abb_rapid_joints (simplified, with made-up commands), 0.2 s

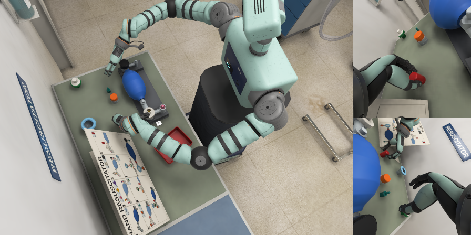R joints 40 55 -22 104 79 -60 -4, 583 -224 137, 43 2 -90, 56 78 28, 57, tips 12 5 104, 20 74 105, 5 74 105. L joints 66 27 -52 71 80 -66 16, 601 14 33, 0 0 -100, -63 77 0, 21, tips 13 -22 105, 20 -55 106, 5 -55 106. Torso joints 236. Base. Camera 576 465 1156, -19 -34 -92, -95 30 8
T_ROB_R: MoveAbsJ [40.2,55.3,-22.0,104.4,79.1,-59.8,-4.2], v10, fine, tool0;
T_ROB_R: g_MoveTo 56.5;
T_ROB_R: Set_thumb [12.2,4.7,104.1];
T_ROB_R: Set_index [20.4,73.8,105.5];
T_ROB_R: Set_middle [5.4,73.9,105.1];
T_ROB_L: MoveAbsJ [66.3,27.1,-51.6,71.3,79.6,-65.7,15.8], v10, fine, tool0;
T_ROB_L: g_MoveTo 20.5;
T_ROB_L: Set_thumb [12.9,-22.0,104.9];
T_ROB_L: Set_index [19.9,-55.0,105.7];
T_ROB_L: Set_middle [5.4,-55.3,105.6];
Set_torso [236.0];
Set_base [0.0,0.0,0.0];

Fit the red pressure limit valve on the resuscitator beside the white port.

T_ROB_R: g_MoveTo 56.9;
T_ROB_R: Set_thumb [12.4,4.4,104.1];
T_ROB_R: Set_index [20.4,74.0,105.5];
T_ROB_R: Set_middle [5.4,74.0,105.1];
T_ROB_L: MoveAbsJ [66.4,27.1,-51.6,71.2,79.6,-65.8,15.8], v10, fine, tool0;
T_ROB_L: g_MoveTo 5.5;
T_ROB_L: Set_thumb [13.4,-29.5,102.9];
T_ROB_L: Set_index [19.4,-51.9,104.3];
T_ROB_L: Set_middle [5.4,-53.3,104.1];
